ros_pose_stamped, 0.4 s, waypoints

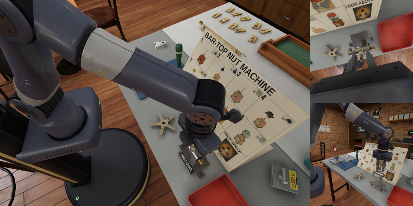R 498 -238 148, -1 -1 -100, 28 -96 0, 28. Base. Camera 400 -405 646, 3 57 -82, 97 -20 -11
pose: {position: {x: 0.4982, y: -0.2382, z: 0.1479}, orientation: {x: 0.990, y: 0.142, z: -0.006, w: 0.003}}
gripper: {position: 0.0285}
base: {forward: 0.0000, left: 0.0000, turn_left: 0.000}

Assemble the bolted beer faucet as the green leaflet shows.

pose: {position: {x: 0.4981, y: -0.2348, z: 0.2034}, orientation: {x: 0.990, y: 0.141, z: -0.005, w: 0.003}}
gripper: {position: 0.0405}
base: {forward: 0.0001, left: -0.0001, turn_left: 0.000}
